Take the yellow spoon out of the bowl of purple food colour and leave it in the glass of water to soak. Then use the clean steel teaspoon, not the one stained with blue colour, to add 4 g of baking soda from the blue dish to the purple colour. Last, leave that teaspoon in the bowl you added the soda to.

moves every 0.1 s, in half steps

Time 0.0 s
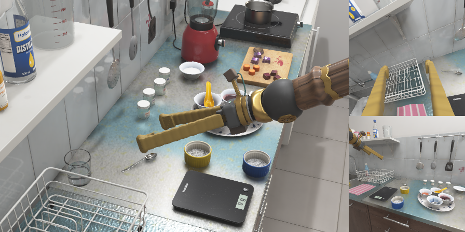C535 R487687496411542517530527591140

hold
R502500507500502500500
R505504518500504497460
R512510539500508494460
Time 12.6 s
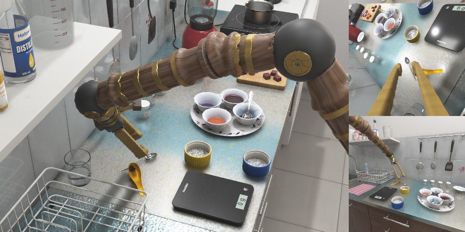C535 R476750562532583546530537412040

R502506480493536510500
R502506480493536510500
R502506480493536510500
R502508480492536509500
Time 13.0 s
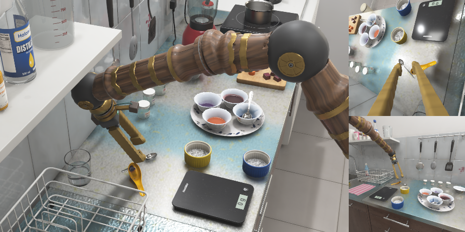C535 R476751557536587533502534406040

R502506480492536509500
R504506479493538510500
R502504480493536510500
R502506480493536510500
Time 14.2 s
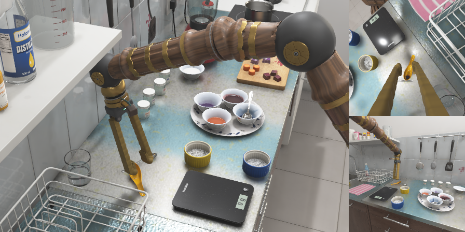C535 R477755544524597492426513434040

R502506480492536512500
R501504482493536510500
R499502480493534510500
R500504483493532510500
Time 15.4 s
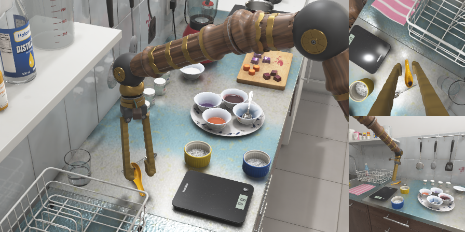C535 R478759538508597479406500467040

R504544490
R505552486500502500500
R504548487
R503536491
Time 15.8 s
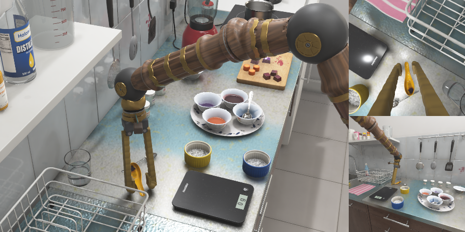C535 R478769535508597479405500467040

R504524496
R503512497
R501508499
hold
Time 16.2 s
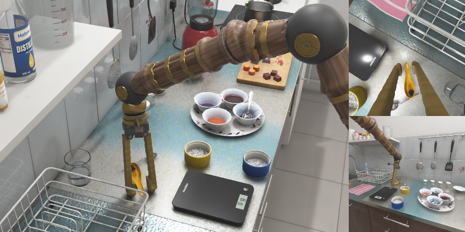C535 R479771535507598479405500467040

hold
R501504499
R501502499499500499490
R501502499499500499490
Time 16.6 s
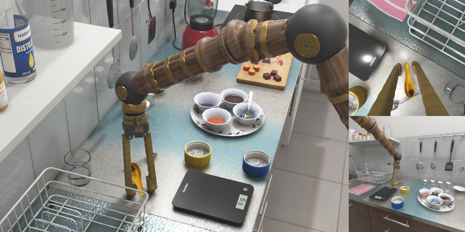C535 R479771535507597479405500468040

R501502499500500500490
hold
R500502500500500500463
hold
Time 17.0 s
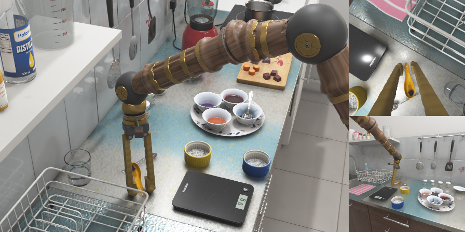C535 R478771534507598479405500467030

hold
hold
hold
hold
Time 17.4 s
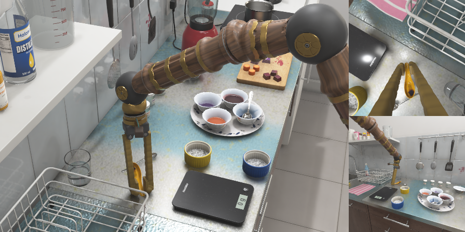C535 R479771534507598479405500468016

hold
hold
hold
R500498500
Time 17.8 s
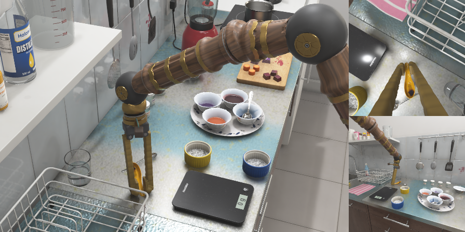C535 R479771534507598479405500468016

R500492500497500500500
R497480500494504500500
R493468499490508502500
R487460496483514503500
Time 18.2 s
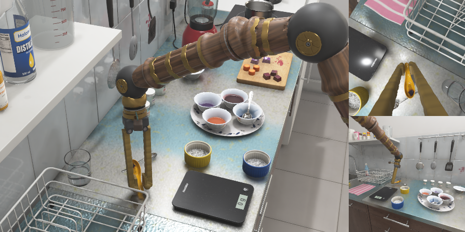C535 R477766534505596474404498472016

R483456495477518503500
R480452495473520505500
R477448495472522506500
R473444494472524506500
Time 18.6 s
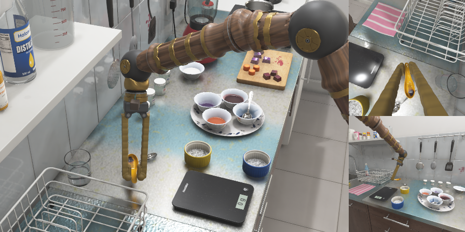C535 R473755533497590456401491488016

R470442494470524505500
R462438494469524506500
R457438495469524506500
R455444496469524506500
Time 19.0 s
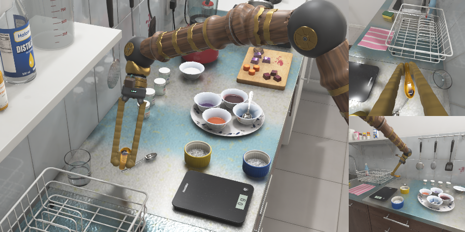C535 R464742532484578440401487509016

R453454497469524506500
R452464501469526506500
R450472500472526506500
R449474501472524506500
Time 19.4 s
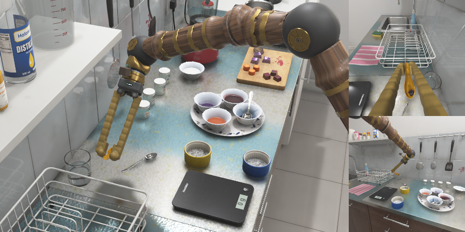C535 R453734531470563429405487529016

R449474501471524508500
R449474501469526506500
R451474503469526506500
R451474503472524506500
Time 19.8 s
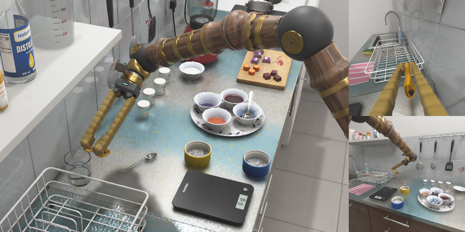C535 R442729532454545424413492548016

R449476504472524506500
R448482508475522506500
R447486513478520506500
R444492518482516505500
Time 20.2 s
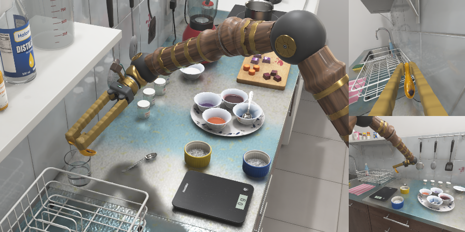C535 R431725534441530425421499561016

R444500524486514503500
R448504525489512503500
R457502522492510503500
R469504515493506502500
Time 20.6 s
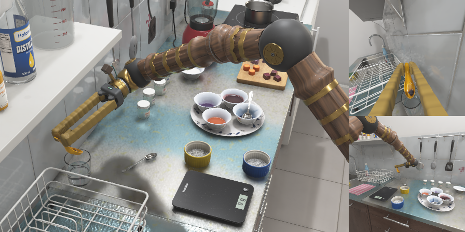C535 R420726539436523427425503567016

R480500509496504502500
hold
R499500501
hold
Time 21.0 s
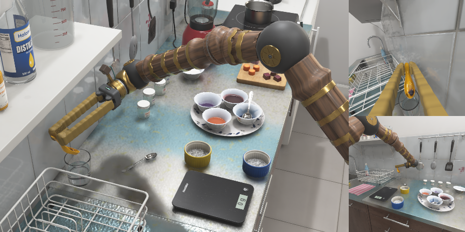C535 R418726540435522428426504568016

hold
R503506500
R506512500499500501500
R510524498497500503500
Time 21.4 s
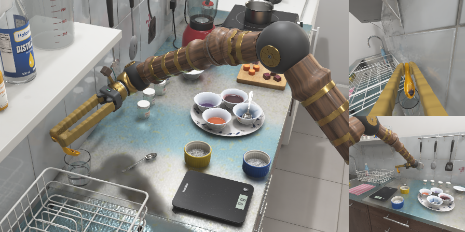C535 R419728540434521427426504568016

R514534500497500506500
R518540501495500509500
R523540502492500512500
R523540505492498512500
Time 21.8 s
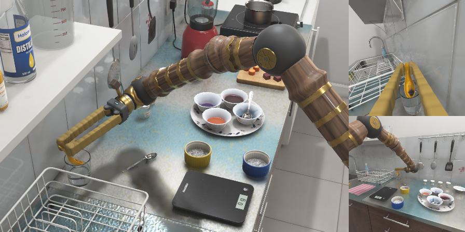C535 R423737540433513427427502568016

R523538505492498512500
R520530505492500512500
R516522504493500510500
R510516501496498507500
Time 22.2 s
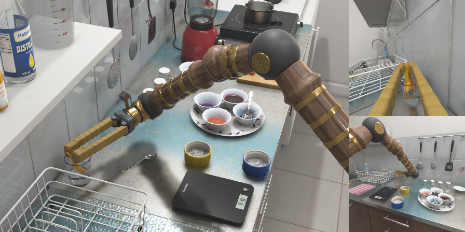C535 R427743542432504426426500568016

R506510500496500504520
hold
R501500501500500500500
hold
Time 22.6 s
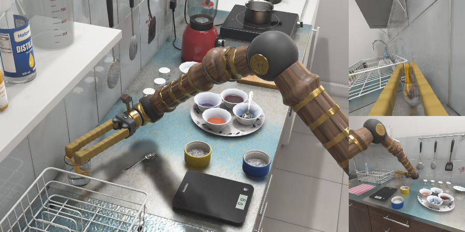C535 R428744542432502426426499568022

hold
hold
hold
hold
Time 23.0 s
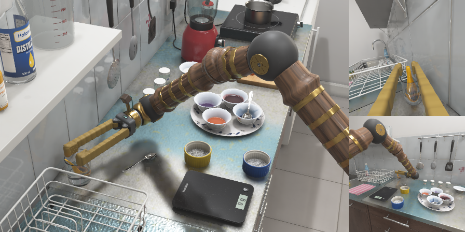C535 R428744542432502426426499568036

hold
hold
R507494507
R517490517
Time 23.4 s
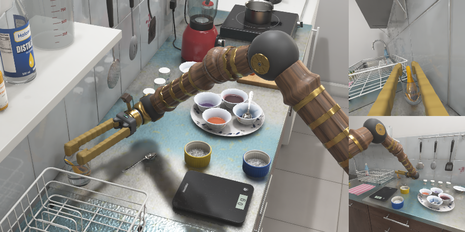C535 R429743543432502426426499568036

R533484529503498500500
R548480540506498500500
R563480538511496500500
R574484529517492497500
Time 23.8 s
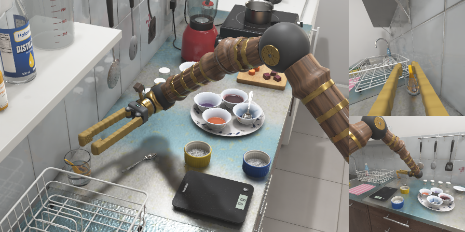C535 R440740550434507425425495566036

R581490519525488494500
R582494506532484495500
R584498502535484495500
R584500502534484493500
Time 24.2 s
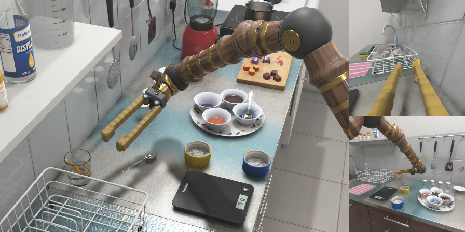C535 R458738552442526423419484556036

R585500501535482492500
R586500502537482493500
R586500502537484493500
R585500503535484492540
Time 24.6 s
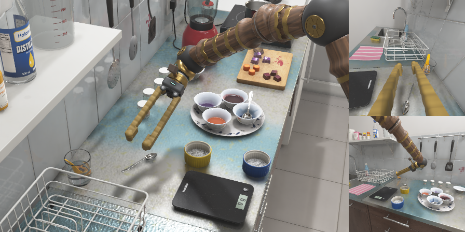C535 R477739553451548427413474542036

R584498502535482492540
R584498502535482492540
R585498503535484492540
R585500503535484492540
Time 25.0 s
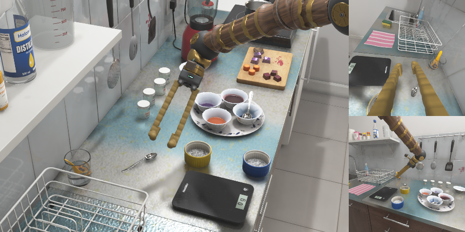C535 R496739554461567437408470524040

R585500503535484492540
R582502503535484492540
R582506503535484492540
R582510503535484492540
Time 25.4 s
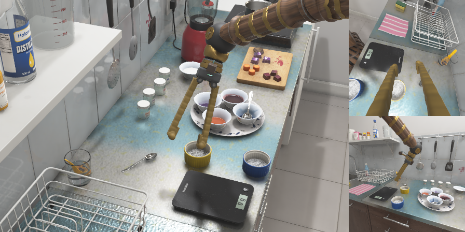C535 R514740555470583452405469506074

R582512503535484492540
R581514505535484492533
R581516505535484492500
R584518505535486492500
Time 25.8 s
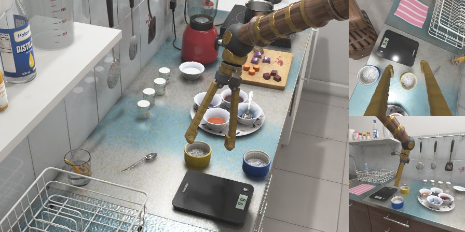C535 R532743556478593472404474488110

R584518505535486492500
R582516503535484492500
R581516505535484492500
R582516506535486492500
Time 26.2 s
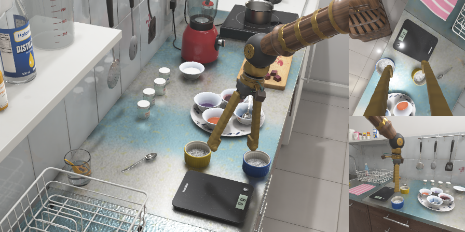C535 R550747557484598494406483472112

R584516505535486492500
R581514505535486492500
R574512504534488493500
R562512504528490494500
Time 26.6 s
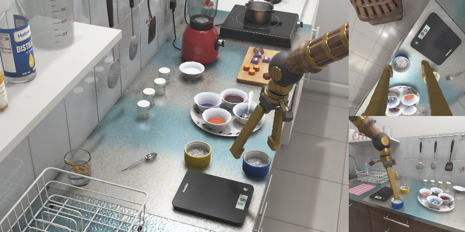C535 R567750558486598518409495460112

R544508503518492495500
R527504501511496497500
R513502501506498497500
hold
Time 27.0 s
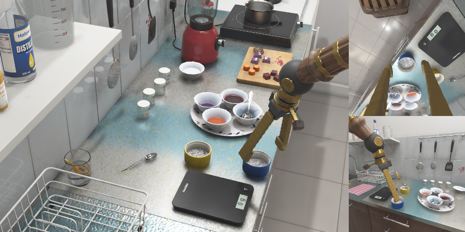C535 R572751559487596524410499456112

hold
hold
R499514504
R496530507
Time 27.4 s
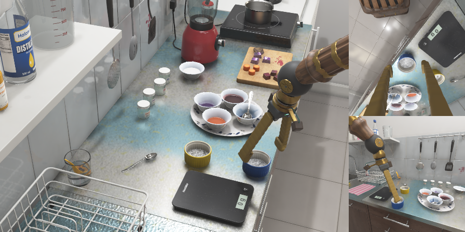C535 R572753559488596524410500456112

R493548513
R491558516
R492558514
R493548513
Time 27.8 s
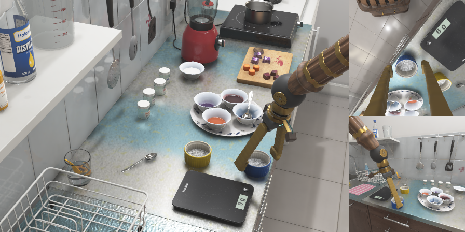C535 R570765562488596524410500456112

R496532510
R499520504
hold
R500502500
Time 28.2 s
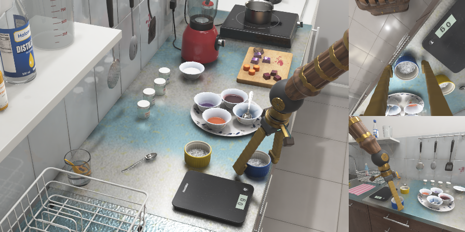C535 R569769563488596524410500456112

hold
hold
R500500500501500499463
hold
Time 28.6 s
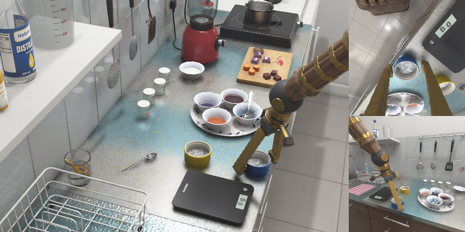C535 R569769563488596525410500456112

hold
hold
hold
hold
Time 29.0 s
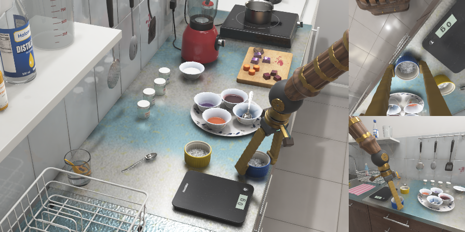C535 R569769563489596525410501456094

hold
hold
hold
hold
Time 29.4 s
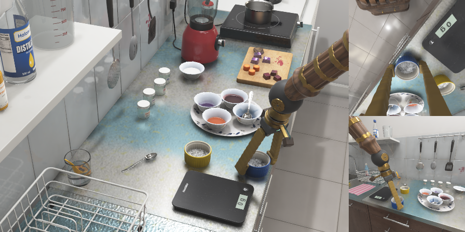C535 R569769563489596525410501456094

R500496500
R500488500
R497472497
R490452490
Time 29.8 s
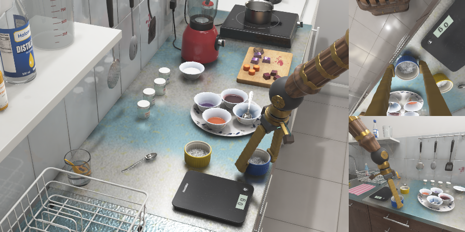C535 R569765563489596525410500456094

R477440478
R461440463
R448454450
R436474439
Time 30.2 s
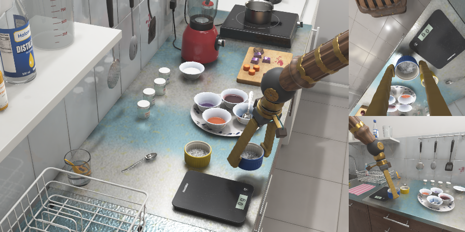C535 R560754554489596526410502457094

R427490431
R423496427497500503500
R425504428
R429512430
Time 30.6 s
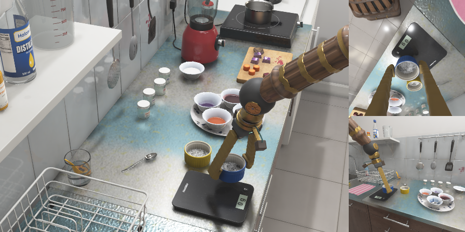C535 R544754539489596526410502457094

R437522438
R449532452
R464538466
R478538479
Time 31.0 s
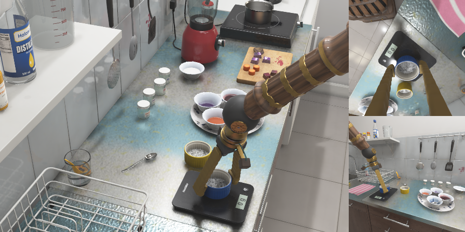C535 R534761529489596525410501457094

R490528490
R497516497
R501508499500500500518
hold
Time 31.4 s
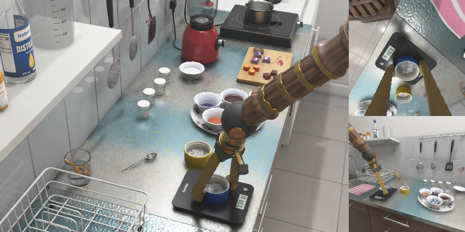C535 R533765528489596525410500457094

hold
hold
hold
hold
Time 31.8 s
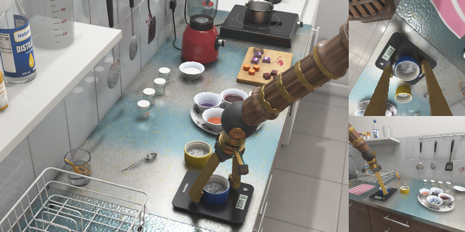C535 R533765528488596525410500457112

hold
hold
R500488497
R503474494
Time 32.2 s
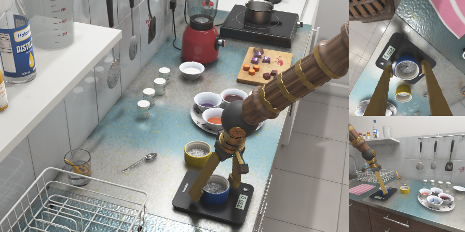C535 R533763528488596525410500457112

R501460493500496500500
R498452493500492500500
R489452500500486500500
R478460509499478499500
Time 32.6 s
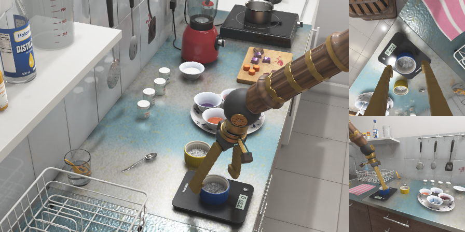C535 R532753527486596524414500449112

R465476519499472499500
R458488527500466500460
R457494531500464500460
R457494531500464500460
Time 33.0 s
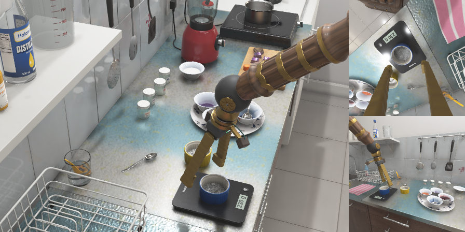C535 R523751533482597519429501429110

R456494529501464499500
R456492529501464499460
R457494531500464500460
R458494529500464500460
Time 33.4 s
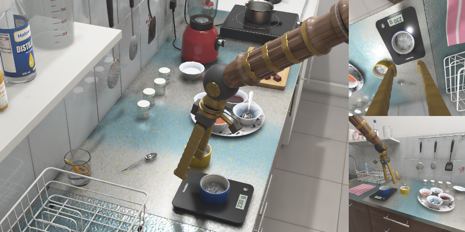C535 R513749540479597513451501413078

R456494529500464500460
R456494529501464501460
R457498528501464501460
R457502528500464500500
